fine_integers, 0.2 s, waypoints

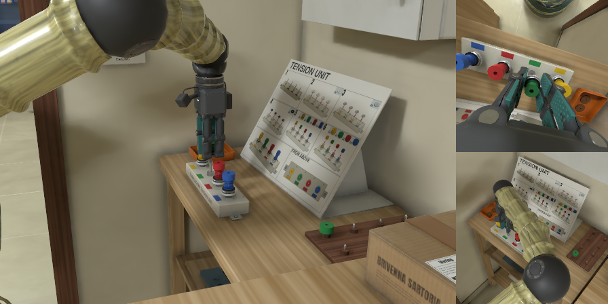R 604 267 58, 0 0 -100, -37 93 0, 27. Camera 700 -866 443, -5 94 -33, 100 5 0
60443,26734,5783,-5957,30792,48,2726

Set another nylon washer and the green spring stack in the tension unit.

60472,26710,5477,-5942,30777,46,2450
